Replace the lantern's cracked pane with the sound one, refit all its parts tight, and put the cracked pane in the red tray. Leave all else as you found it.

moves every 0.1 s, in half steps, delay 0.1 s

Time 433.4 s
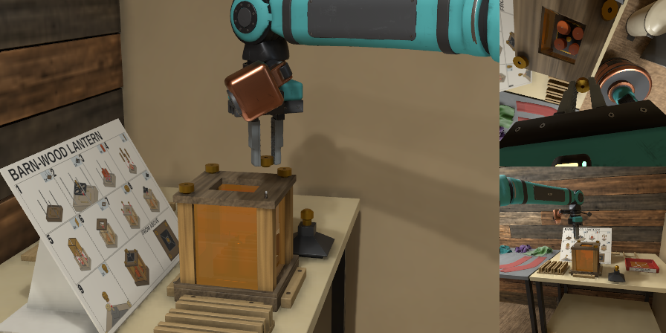C514 R509576529500600501594500535023

R500500494500494500500
hold
hold
hold
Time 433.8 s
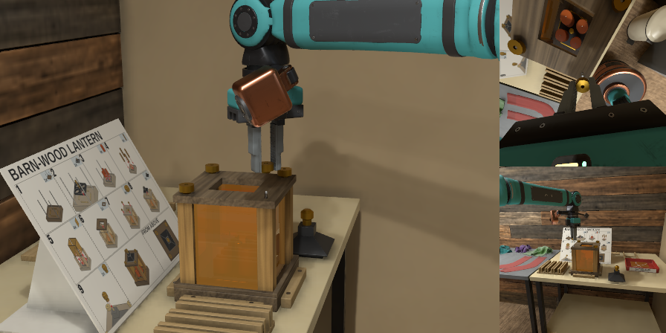C514 R509577528500600500592500539023

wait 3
R502518496
R502538496500504500500
R502546496499522502500
R502536496499546502500
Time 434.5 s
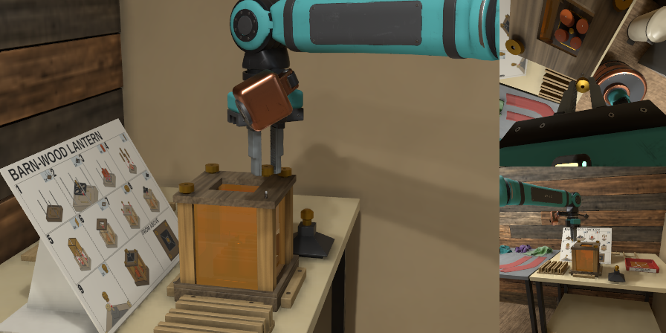C514 R509580527500600500592500538023

R503520499499570502500
R503512499500582500500
R502506498500576500500
R500504498500560500500
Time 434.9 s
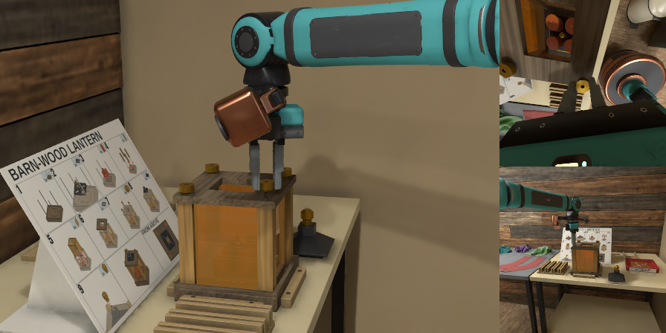C514 R509584527500600500600500501023

R500500498500536500500
R502498498500518500500
hold
hold
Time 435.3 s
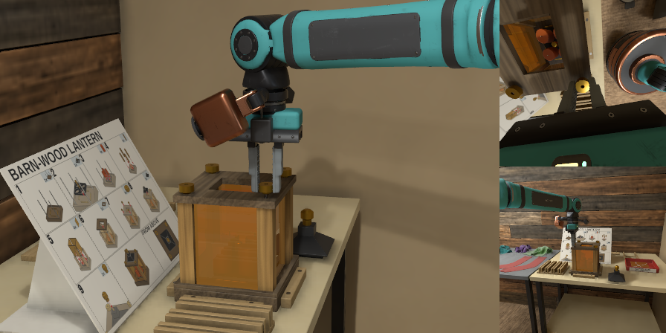C514 R509585527500600500598500480023

hold
R502502498
R502508498500508500500
R502508498500544502500
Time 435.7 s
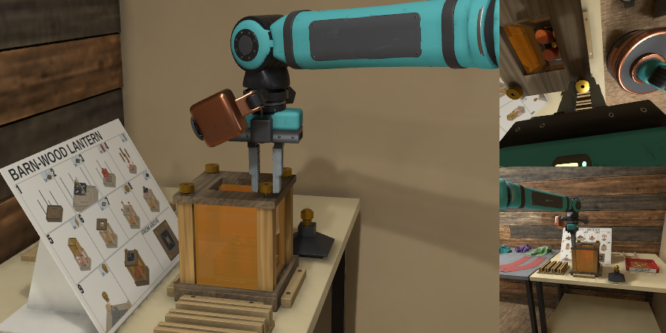C514 R509586527500600500598500478023

R502504500500588500500
R502500499500622500500
R502500499500638500500
R502500499500640500500
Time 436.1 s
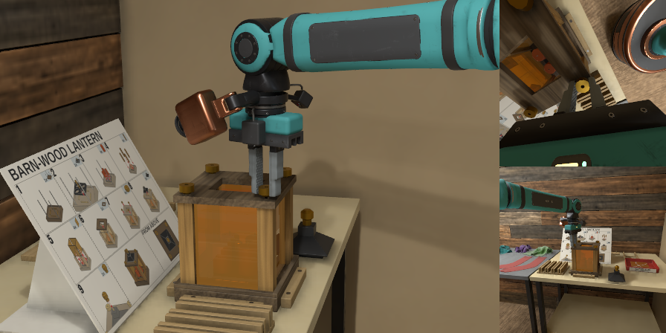C514 R509586527500600500576500435023

R501500499500642500500
R501498498500642500500
R503498499500642500500
R502498498500640500500
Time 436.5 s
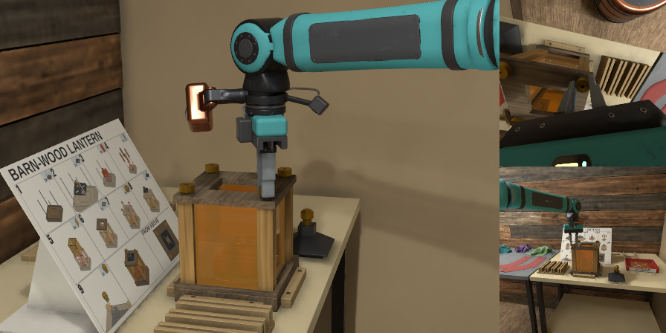C514 R509586527500600500505500400023

R502498498500640500500
R501498498500640500500
R504498498500642500500
R503498498500642500500
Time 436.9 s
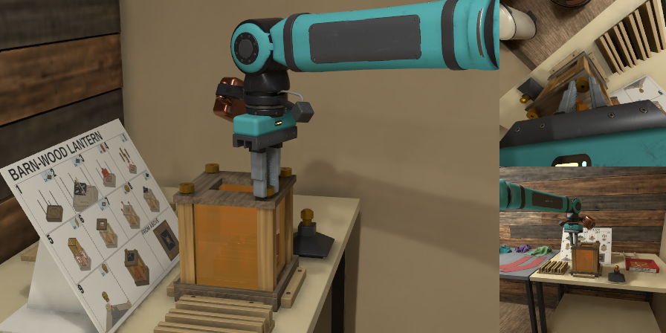C514 R509586527500600500424500435023

R503498497500642500500
R501498498500642500500
R502498499499642502500
R502498498500640502500
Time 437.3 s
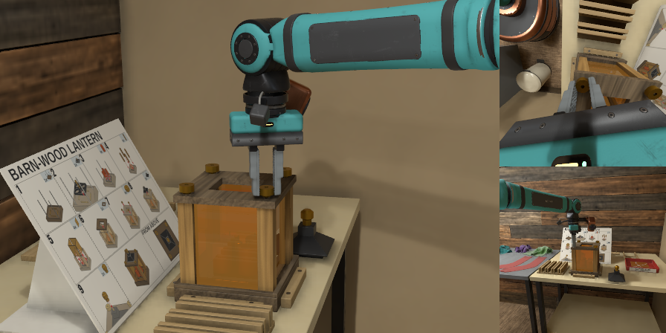C514 R509586527500600500400500501023

R502498498500640502500
R501496497498640501500
R501496497498642501500
R502496499498642501500
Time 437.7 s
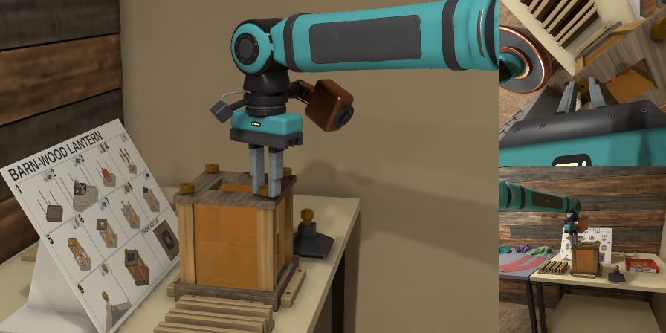C514 R509586527500600500431500573023

R501496498499640502500
R501496498499640502500
R500496498500634502500
R500496498500596502500
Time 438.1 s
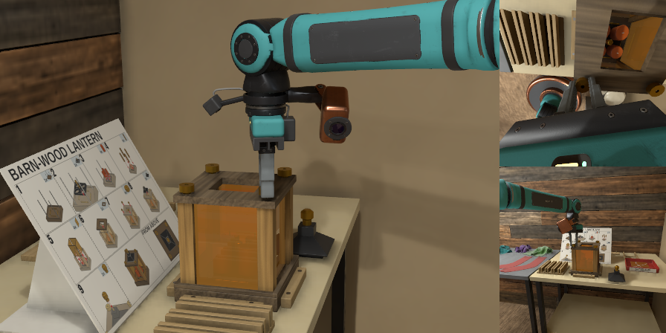C514 R509586527500600500506500600023

R500496500500552502500
hold
hold
hold
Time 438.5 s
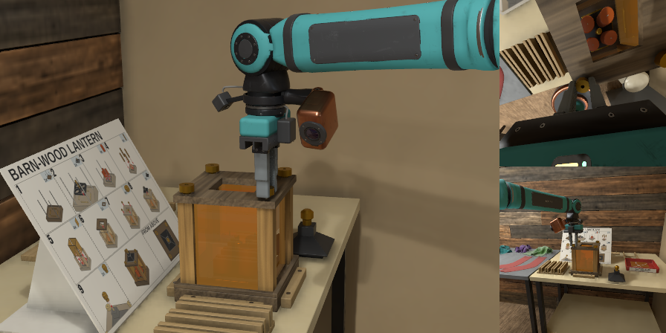C514 R509586527500600500537500593023

hold
R502498499500498500500
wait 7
R502496499500494500510
R500496500501482502500
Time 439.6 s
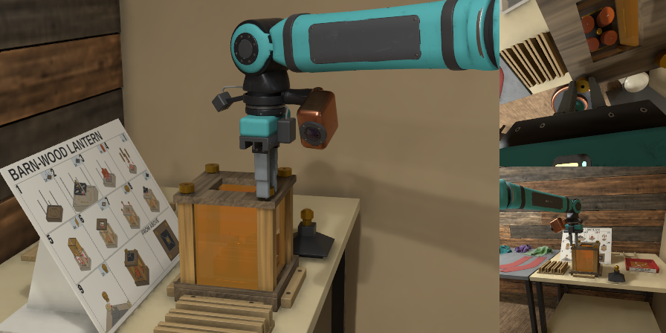C514 R509586527500600500537500593023

R500496500501444502500
R501498497501404502500
R501498498500374500500
R502498498500362500500
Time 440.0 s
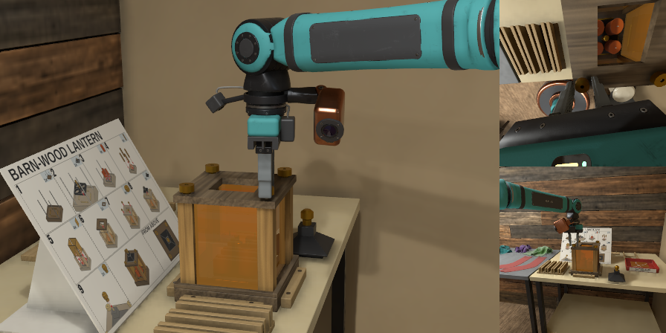C514 R509586528499600500503500600033

R502498498502358500500
R501498498502356501500
R501496498503356499500
R501496498503358500500
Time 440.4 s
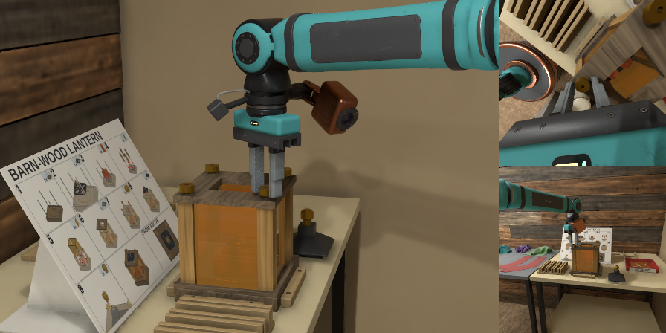C514 R509586527499600500422500563033

R502498499502358499500
R503498496500358500500
R501498498500358500500
R502498498500358502500
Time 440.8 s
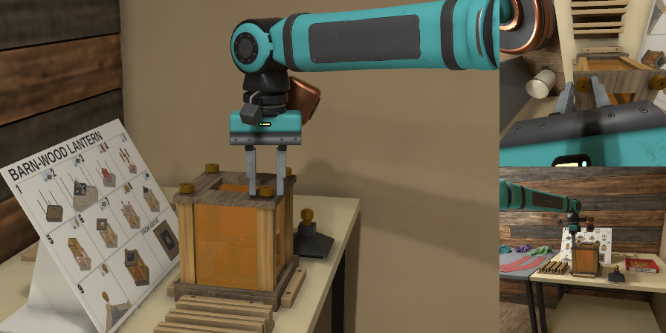C514 R509586527500600500400500496033

R502498498502358502500
R501498498501356503500
R501496498502356501500
R501496499501356501500
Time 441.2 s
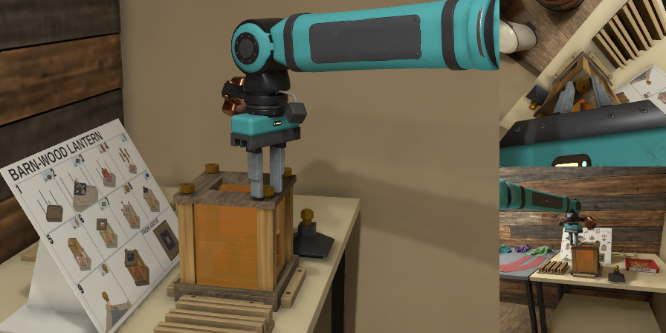C514 R509586527500600500435500424033

R502498499500358500500
R502498499500358500500
R502498498500358500500
R502498498500358500500
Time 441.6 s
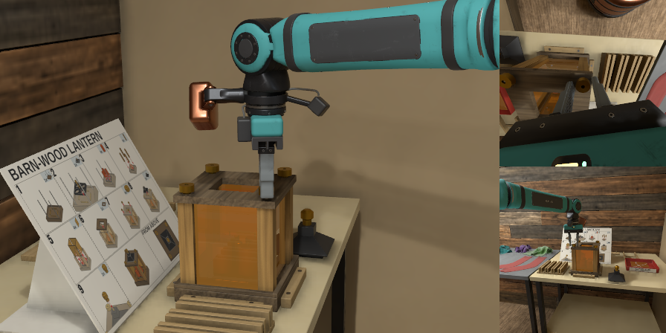C514 R509586528500600500522500402033

R502498498500358500500
R501498498500358500500
R501498498500356500500
R501498499500356500500
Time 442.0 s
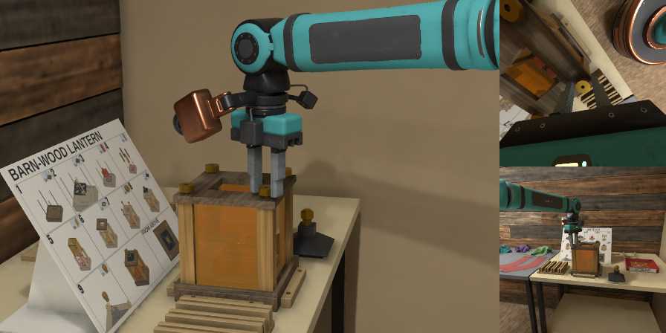C514 R509586527500600500586500449033

R502496499500356500500
R501498497500364500500
R502498498500394500500
R500498498500434500480
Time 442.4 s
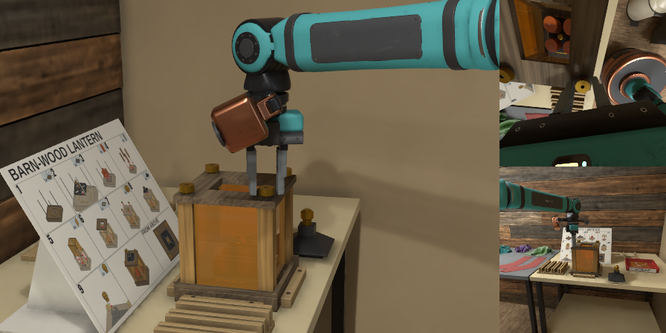C514 R509586527499600500598501518033

R501498498500478500500
R501498498501516498500
R501498498500564500500
R501498498500604500500
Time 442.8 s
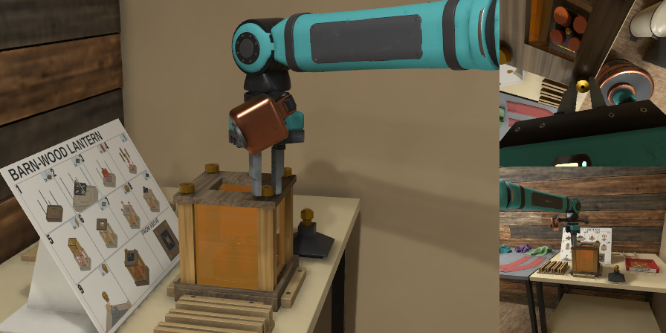C514 R509586527500600500597500525023

R501498498498630499500
R500498498498640500500
R502498498498642500500
R502498499500644500500
